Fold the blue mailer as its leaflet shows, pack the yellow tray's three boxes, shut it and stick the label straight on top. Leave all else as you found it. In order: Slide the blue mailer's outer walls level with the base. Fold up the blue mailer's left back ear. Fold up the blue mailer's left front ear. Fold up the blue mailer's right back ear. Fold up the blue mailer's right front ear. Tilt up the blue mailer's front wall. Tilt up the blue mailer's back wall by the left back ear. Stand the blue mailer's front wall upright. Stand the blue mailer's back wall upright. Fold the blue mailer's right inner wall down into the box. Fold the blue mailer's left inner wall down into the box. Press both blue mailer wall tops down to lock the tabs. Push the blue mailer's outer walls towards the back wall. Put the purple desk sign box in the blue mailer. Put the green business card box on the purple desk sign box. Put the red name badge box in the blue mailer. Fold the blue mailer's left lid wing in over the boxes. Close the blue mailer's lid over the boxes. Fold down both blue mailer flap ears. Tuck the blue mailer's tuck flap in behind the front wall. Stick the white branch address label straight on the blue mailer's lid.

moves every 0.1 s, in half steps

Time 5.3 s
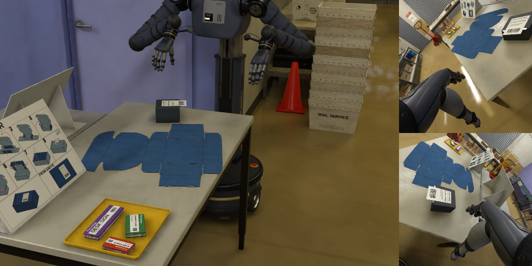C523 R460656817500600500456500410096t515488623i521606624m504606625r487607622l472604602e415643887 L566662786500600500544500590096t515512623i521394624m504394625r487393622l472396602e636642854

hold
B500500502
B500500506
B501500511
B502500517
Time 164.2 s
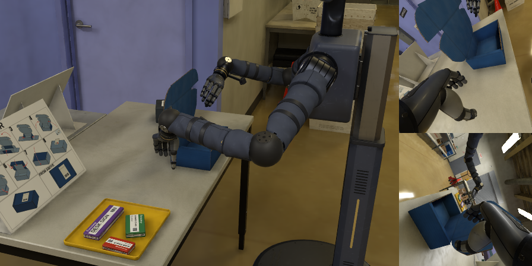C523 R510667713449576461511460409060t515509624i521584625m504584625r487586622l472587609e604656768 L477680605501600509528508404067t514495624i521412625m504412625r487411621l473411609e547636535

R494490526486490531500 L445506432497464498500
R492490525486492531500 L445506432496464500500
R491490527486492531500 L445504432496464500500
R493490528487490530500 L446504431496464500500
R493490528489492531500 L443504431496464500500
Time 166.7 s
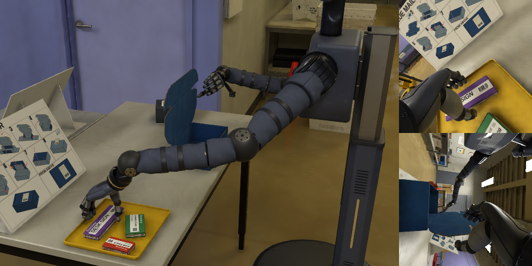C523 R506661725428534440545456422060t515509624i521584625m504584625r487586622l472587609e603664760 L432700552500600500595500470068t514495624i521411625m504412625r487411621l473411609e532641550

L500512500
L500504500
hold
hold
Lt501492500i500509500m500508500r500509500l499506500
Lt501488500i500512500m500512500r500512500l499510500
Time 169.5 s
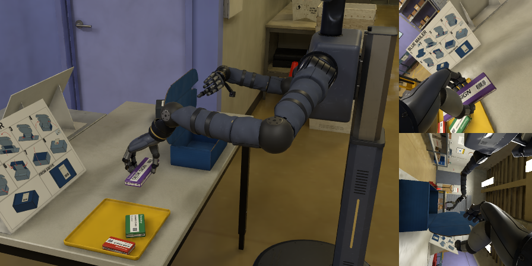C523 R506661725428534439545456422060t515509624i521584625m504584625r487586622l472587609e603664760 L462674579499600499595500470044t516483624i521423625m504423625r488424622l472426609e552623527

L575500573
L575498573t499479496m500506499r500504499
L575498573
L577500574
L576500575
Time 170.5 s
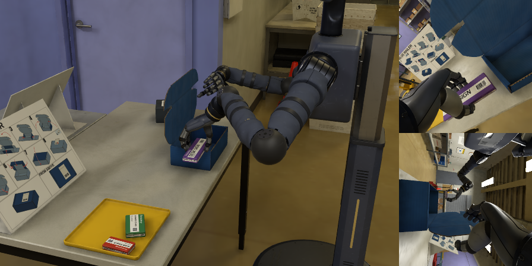C523 R506661725428534440545456422060t515509624i521584625m504584625r487586622l472587609e603664760 L501673617500600500595500470045t515483624i521423625m504423625r487424622l472426609e547637534

L531502600
L536504600
L537506599
L533508597500498500500
L521510598e466538612
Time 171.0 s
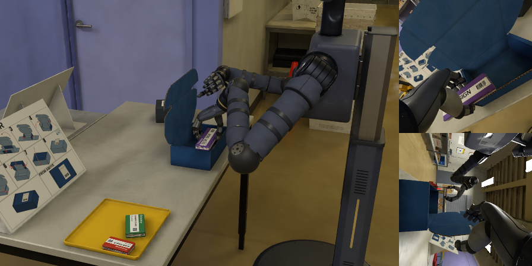C523 R506661725428534440545456422060t515509624i521584625m504584625r487586622l472587609e603664760 L511675646500600500596500471045t515483624i521423625m504423625r487424622l472426609e535657564

L504510603e468524609
L494510604e473516607
L494510604e480512604
L496506581
L498502538
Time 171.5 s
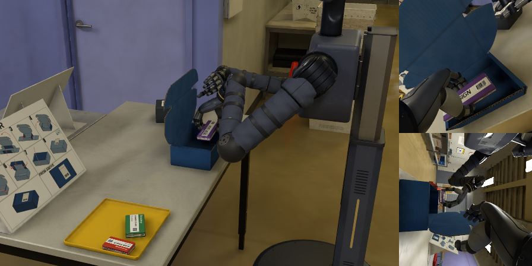C523 R506661725428534440545456422060t515509624i521584625m504584625r487586622l472587609e603664760 L511677671500600500596500471045t515483624i521423625m504423625r487424622l472426609e528662592

hold
hold
hold
hold
L492528505
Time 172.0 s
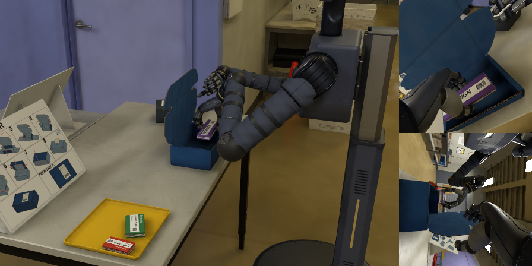C523 R506661725428534440545456422060t515509624i521584625m504584625r487586622l472587609e603664760 L511678674500600500596500471045t515483624i521423625m504423625r487424622l472426609e528662592

L484556507
L481568505
L483568506
L487568506
L493566503
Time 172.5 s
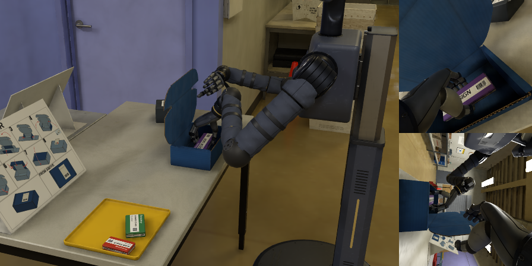C523 R506661725428534440545456422060t515509624i521584625m504584625r487586622l472587609e603664760 L507693675500600500596500471045t515483624i521423625m504423625r487424622l472426609e533666589

L497548501e511506490
L498526499
L500510500
hold
hold
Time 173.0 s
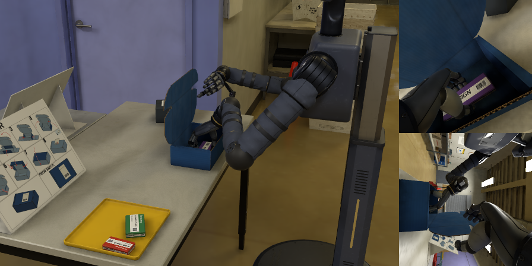C523 R506661725428534439545456422060t515509624i521584625m504584625r487586622l472587609e603664760 L506702676500600500596500471045t515483624i521423625m504423625r487424622l472426609e535667588

hold
Lt500489498i500506499m500503499r500502500
Lt500499500i500501500m500501500r500501500
Lt500502500i500498500m500498500r500498500l500498500
Lt500502500i500497500m500497500r500497500l500497500
Lt500503500i500496500m500496500r500495500l500495500
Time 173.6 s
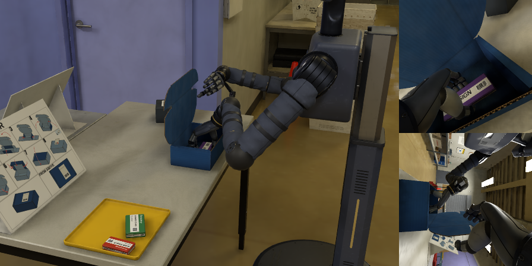C523 R506661725428534439545456422060t515509624i521584625m504584625r487586622l472587609e603664760 L506702676500600500596500471050t515486625i521421625m504421625r487422622l472424609e535667588

Lt500508500i500492500m500492500r500492500l500488500
Lt500511500i500490500m500490500r500489500l500484499
Lm500491500r500491500
hold
Li500498500
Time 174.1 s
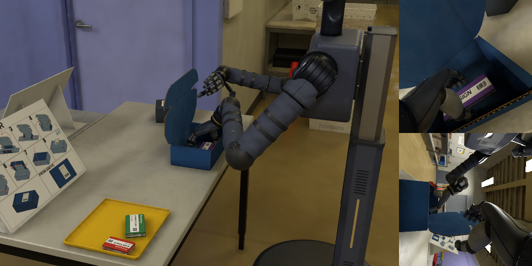C523 R506661725428534439545456422060t515509624i521584625m504584625r487586622l472587609e603664760 L506702676500600500596500471071t515497625i521411625m504410625r487410622l472408608e535667588

L501476498
L504436498
L509408493
L515402486t500499500
L517416464498498499500e478476489
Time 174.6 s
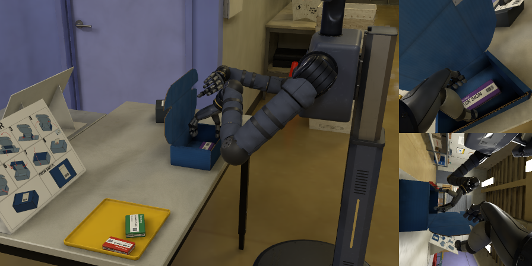C523 R506661725428534439545456422060t515509624i521584625m504584625r487586622l472587609e603664760 L509683673500600500596500471072t515497624i521410625m504410625r487410622l472408608e531664590

L517442433498494499500e489480456
L515466409500492500500e505488429
L515482397498492499500e518490411
L506488396498490499500e524484405
L497490398499490497500e528476402
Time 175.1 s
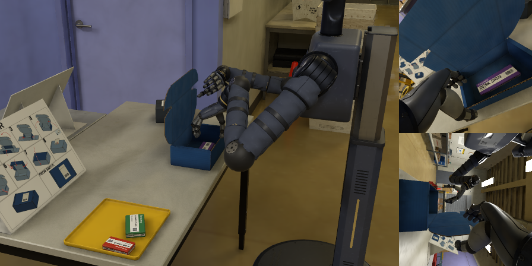C523 R506661725428534439545456422060t515509624i521584625m504584625r487586622l472587609e603664760 L511675648500600500598500479072t515497624i521410625m504410625r487410622l472408608e533659571

L484490402498490499500e529466401
L467490406500490500500e531456405
L460494407500490500500e536448405
L461498405498490499500e541440403
L468498402500490500500
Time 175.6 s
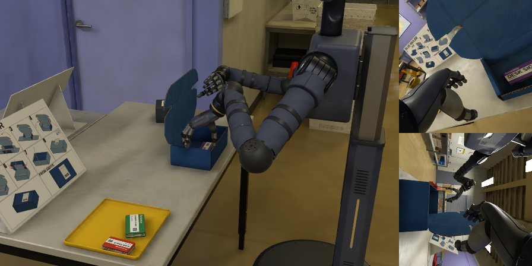C523 R506661725428534439545456422060t515509624i521584625m504584625r487586622l472587609e603664760 L503673625500600500599500487072t515497624i521410625m504410625r487410622l472408608e542647545

L476498400500490500500
L472500402500492500500
L456500409500492500500
L444500413500490500500
L441500416500490500500
